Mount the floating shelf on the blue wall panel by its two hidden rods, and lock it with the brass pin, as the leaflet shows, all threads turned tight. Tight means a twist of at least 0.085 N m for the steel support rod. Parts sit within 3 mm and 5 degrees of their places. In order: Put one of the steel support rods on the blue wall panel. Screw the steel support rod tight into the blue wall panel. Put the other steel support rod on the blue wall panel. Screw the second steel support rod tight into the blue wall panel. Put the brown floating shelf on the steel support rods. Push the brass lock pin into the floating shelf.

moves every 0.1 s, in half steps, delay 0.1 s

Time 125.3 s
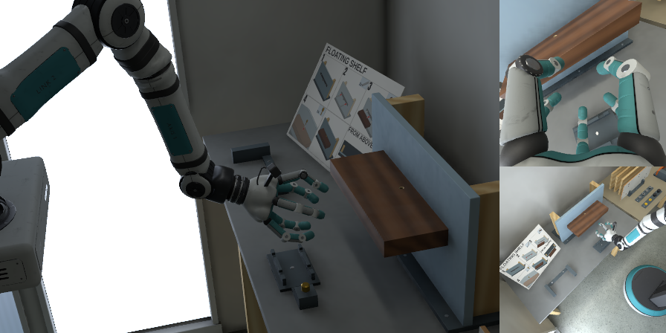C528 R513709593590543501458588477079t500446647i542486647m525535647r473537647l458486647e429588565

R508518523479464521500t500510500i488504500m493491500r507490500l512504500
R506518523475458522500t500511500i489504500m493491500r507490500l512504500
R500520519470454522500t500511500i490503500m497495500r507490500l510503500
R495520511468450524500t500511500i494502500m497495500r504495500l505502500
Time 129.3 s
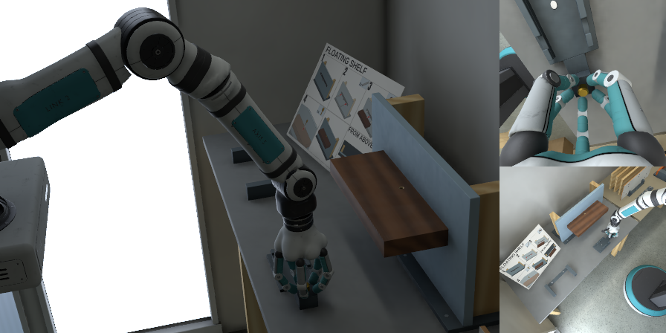C528 R505738570503600501549499413027t500479647i521493647m513518647r487518647l480493647e447594543

Rt500506500i490503500m494491500r506491500l506502500
Rt500506500i494502500m497495500r503496500l506502500
Rt500502499i498501499m499499499r501499499l502501499
Rt500506497i494502496m497496496r504496496l507503496
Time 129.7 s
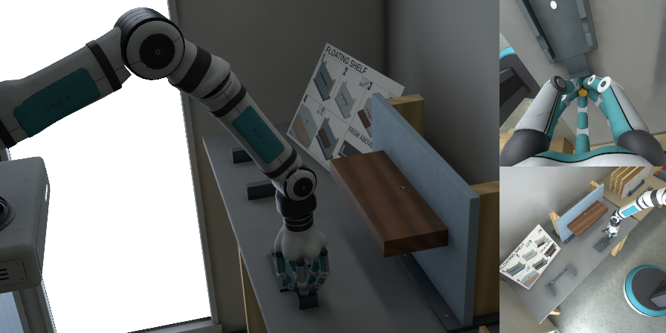C528 R505738570504600501549499413015t500485648i515495648m509513648r490513648l485495648e447594543

Rt500508495i490504493m493491493r507491493l511504493
Rt500510494i488504492m492489492r508489492l513504492
Rt500509495r507489493
hold
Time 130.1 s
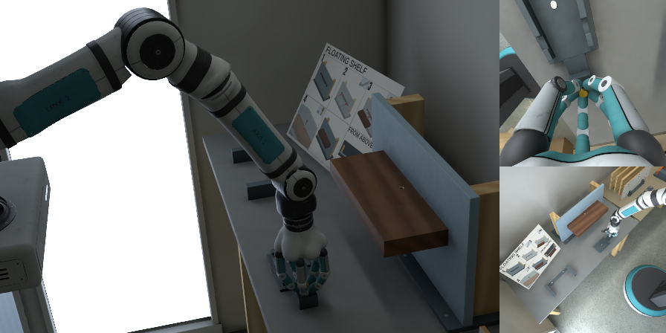C528 R505738570503600501549499413013t500487646i513496646m509513646r491512646l487496646e447594543

hold
R499478498
R498458499
R500442500501500498500
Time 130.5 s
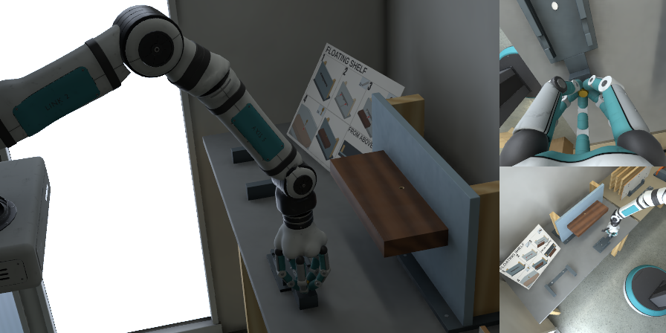C528 R505734570504600501549499413013t500487646i513496646m509513646r491512646l487496646e446591543

R503430503501500496500
R512416514502500488500
R523406526504500480500
R528402532505500476500
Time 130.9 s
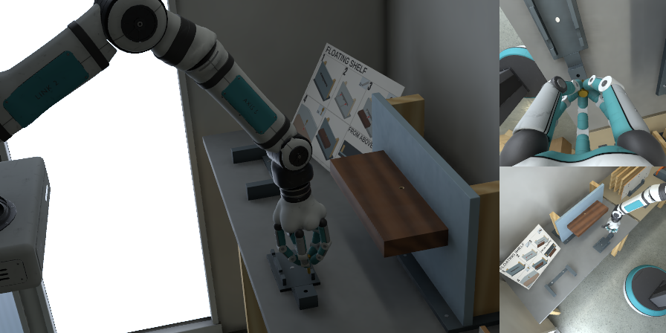C528 R509717573512599503549497413013t500487646i513496646m509513646r491512646l487496646e440578542

R530402530506500475500
R532404533506500475500
R536406534505500476500
R546420535504500480500
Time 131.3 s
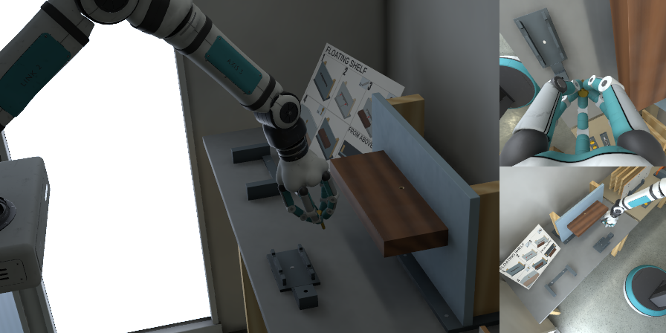C528 R517696581530595507548491413013t500487646i513496646m509513646r491512646l487496646e431567541

R559436539503500482500
R572462539502500488500
R579482537i490504494l511504493
R581498535
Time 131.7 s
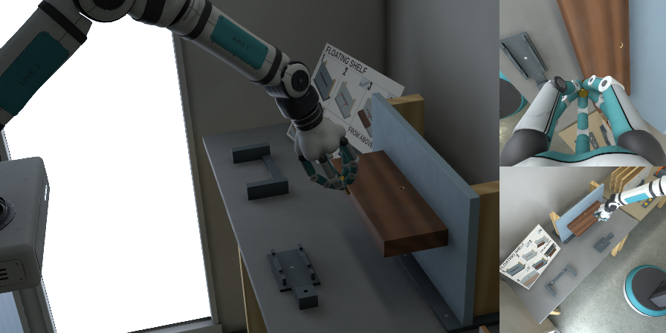C528 R532687590538592508547488412013t500487646i513496646m509513646r491512646l487496646e434572544

R580504533
R578508532
R575506529
R558504524
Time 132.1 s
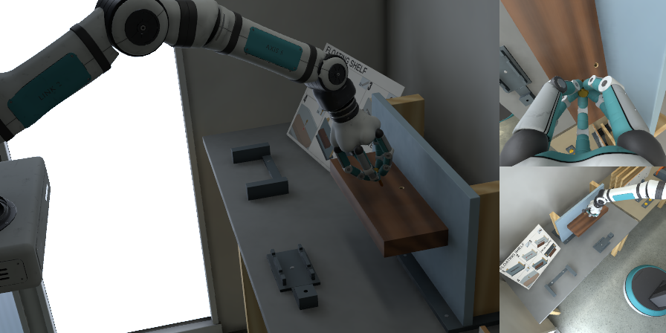C528 R550689597538592508547488412013t500487646i513496646m509513646r491512646l487496646e443590548

R539502516
R519498506
R504498499
hold
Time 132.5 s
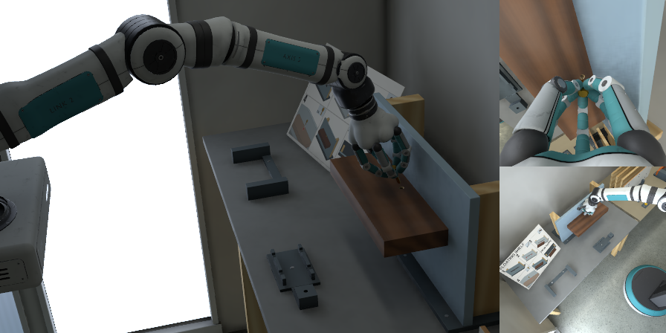C528 R555690600538592508547488412013t500487646i513496646m509513646r491512646l487496646e446598549

hold
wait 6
R497496497
hold
hold
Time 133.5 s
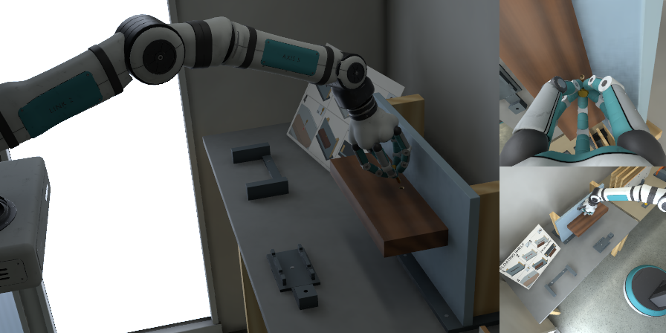C528 R555690600539592508547488412013t500487646i513496646m509513646r491512646l487496646e446598549

hold
R499504498500502500500i491505495m494490494l510503494
R501512498t500508496m494491495r506490494l509503495
R501516498t500507496i492504496m495491495
R501512498
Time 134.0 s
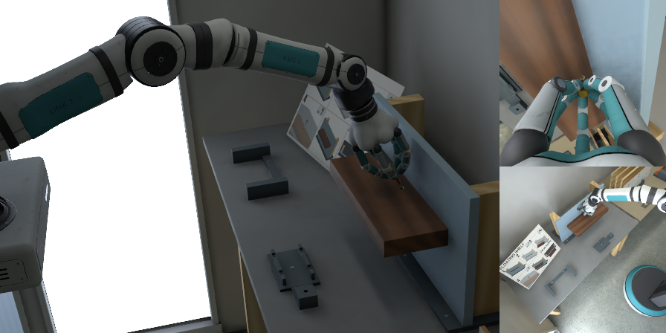C528 R556692600538592507546488412013t500487646i514496646m509513646r491512646l487496646e446601549

R502506499l508503496
R504506499r505491494
R505508497r505491495
R507506498
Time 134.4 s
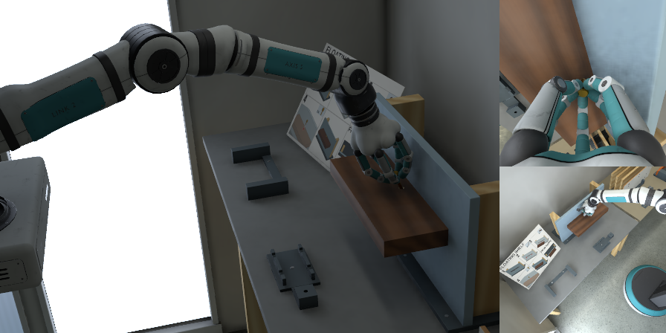C528 R557694600539592507546488412014t500487646i514496647m509513646r491512646l486496647e447604549

R506506500i492504496
R504508499501500498500
R505510497501500496500
R503514497501500496500
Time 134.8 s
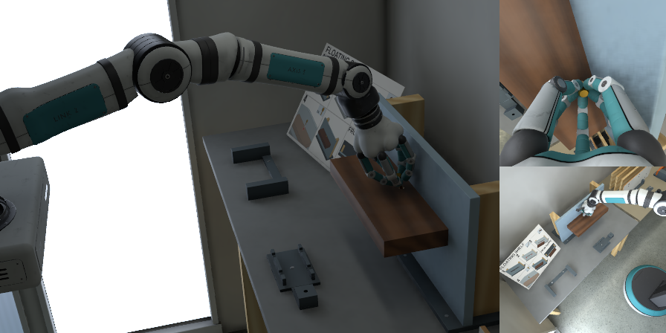C528 R558696601539592508546488412014t500487646i514496647m509513647r491512646l487496646e448607550

R501516498501500496500
R499514498
R499510498t500506497i491504494l506502497
R499504498501500498500
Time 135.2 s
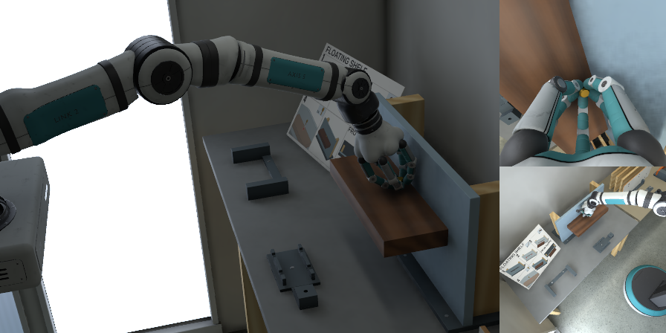C528 R559698601541591508546487412014t500487646i515496647m510513647r492513646l487496646e448608550

hold
hold
R499498496502500494500t500504498i493503496m495493495r504493496l504502498
R497496497502500492500t500501500i498501499m498498499r501498499l501501500
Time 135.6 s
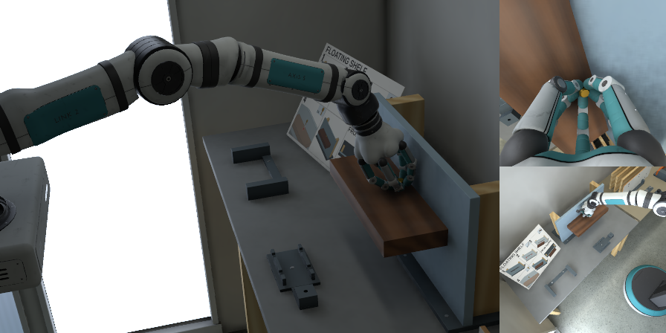C528 R559698601541591508545487412014t500487646i515496647m510513647r492513646l487496646e448607550

R495494496503500490500t500499500i501500500m501500500r500501500l500501500
R495490496500500492500l499500500
R495482496m500500499r499500500
R494476498499500502500t500499499i500500499m500500499r499500499l499499499
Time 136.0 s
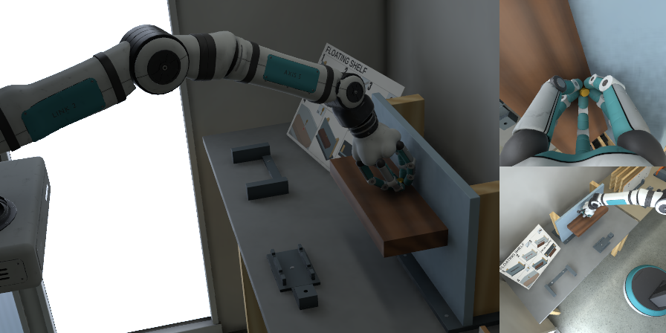C528 R559697601546588509545486412018t500486647i516495648m511515648r491514647l486495646e447602550

R489482503499500510500t500497499i502499499m501502499r498502499l497499499
R486494506498500514500t500497500i503499500m502502500l497499500
R488502507498500514500t500498500m501502500l498500500
R488506505498500514500i501500500r500500501
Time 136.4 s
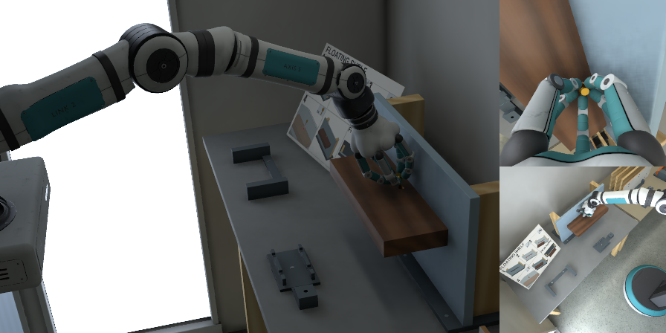C528 R557695602539592508546488412023t500483646i518494647m513517647r489516646l484494645e447605550

R491510501l501500500
R494512498m498498499
R494508498m497496498
Rm496495498
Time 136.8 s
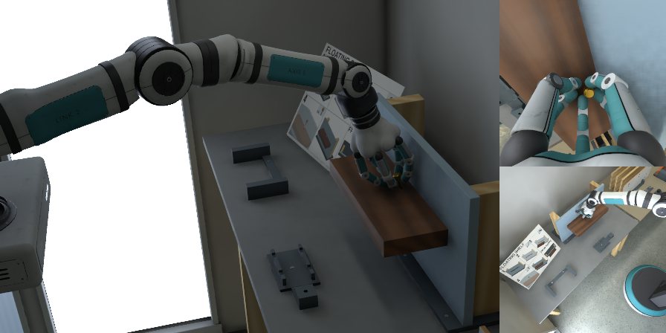C528 R556697602535593507546489412025t500483646i519494647m515520648r489515647l484494645e448609551

Rm495494497
Rm494493497
Rt500497500i502499500m495494497r499501499l497499500
R491492495501500496500t500493501i505498500m497497497r497504500l493498501
R483480495502500492500t500490501i508497500m499500496r494507500l490497501
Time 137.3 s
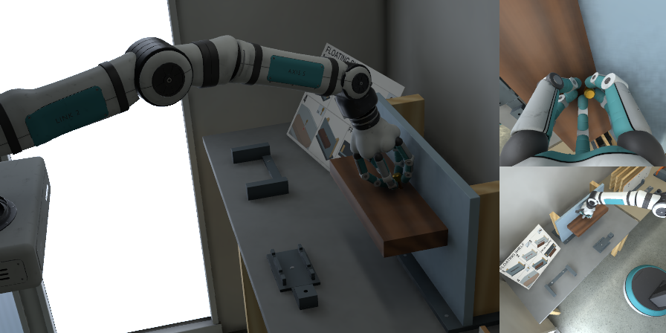C528 R556697602536593507546489412026t500481646i519494647m515520648r489516646l483494645e447607551

R467464490502500488500t500489501i510496500m501504496r493509501l488497501
R456452487503500484500t500491500i509497500m503505496r494508500l490497500
R445442481504500487500m504505499l493498500
R439442475503500490500m503504502
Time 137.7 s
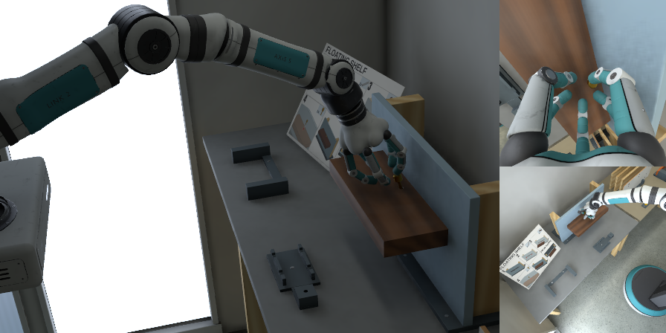C528 R549689601544589509545486412045t500469647i529490647m517524644r482525646l471491646e440585549

R441444476502500492500
R446452479500500494500r499501500
R459464485499502496500
R472474489501502498500
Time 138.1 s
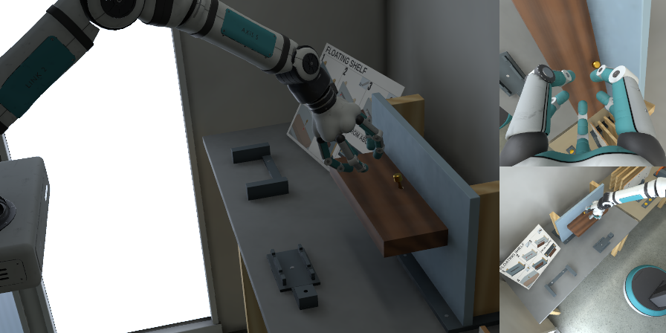C528 R537678597550586510544485412050t500467647i531490647m519527646r481526646l469490646e431569545

R486486491
R494494494500500500500
hold
hold
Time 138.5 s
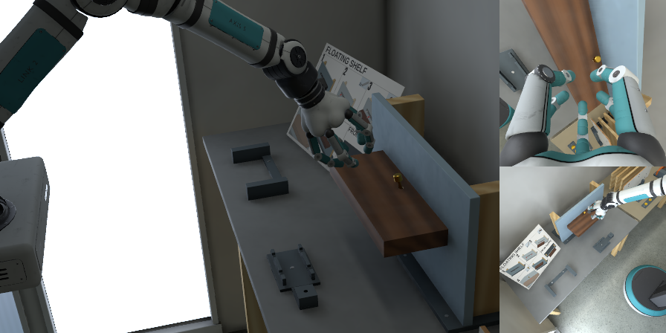C528 R534676596550586510544485411050t500467647i531490647m519527646r481527646l469490646e429567544

R512506502t500501500i499500500m500499500r500499500
R527514506t500505500i495501500m498496500r503496500l504501500
R543526509499498502500t500508500i492503500m496494500r505494500l507502500
R555532513499498504500t500505500i495502500m494492500r506492500l510503500
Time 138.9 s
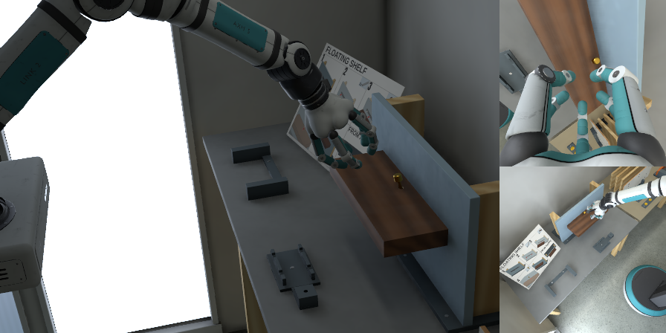C528 R539679597550586510544484411045t500470647i529490647m518525646r482525646l470490646e434573546

R559534514t500505500i495502500m497496500r503496500l504501500
R555530513t500504500i495501500m497496500r503496500l504501500
R543524509500498500500t500503499i496501499m498498499r502497499l503501499
R529516507t500506497i491503496m495493496r505493496l508503496
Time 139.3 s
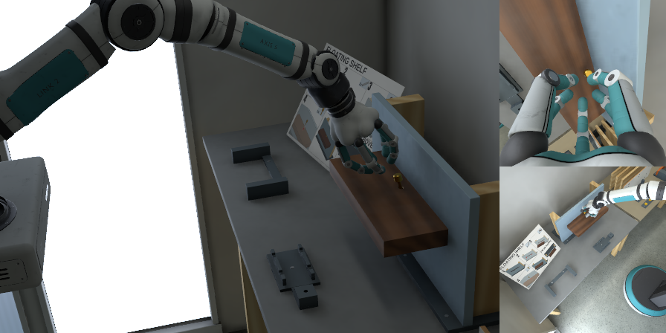C528 R551686600548587509545485412031t500477647i523493647m514519646r486519647l477492646e442588549

R514506502500500500500t500501500i499500500m499499500r500499500l502501500
Rt500501500i498501500m499498500r501498500l501501500
Rt500503499i495502498m498496498r503496498l504501498
Rt500499501i501500501m501501501r499501501l498499501
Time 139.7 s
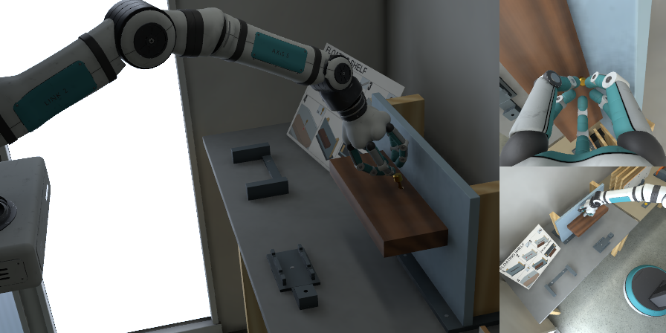C528 R554688601547588509545485412024t500479646i519494646m512516645r488516645l480494645e443591549

R499500498i503499502r498503502l498499502
R505510497i505498502r497504502
R511518499
R513522500
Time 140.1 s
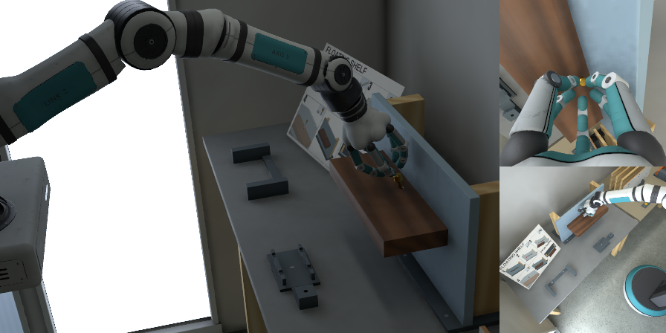C528 R555690601547588509545485412027t500478647i520493647m512517646r487517646l479493647e444594550

R511522499
R507518496
R506514495
R503506497502500499500
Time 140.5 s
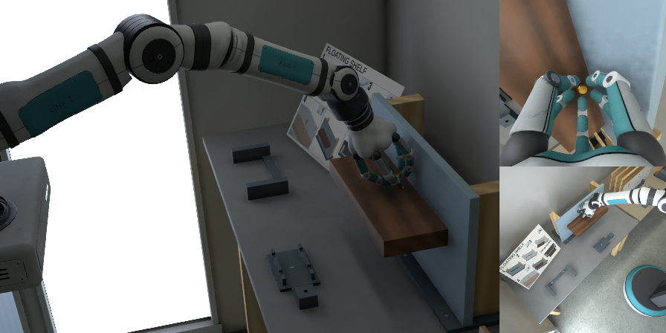C528 R558695601547588509545485412028t500478647i521493647m513517646r487518646l479493647e446600550

R499502498
hold
hold
Rt500502500i498501500m499499500r501499500l502501500
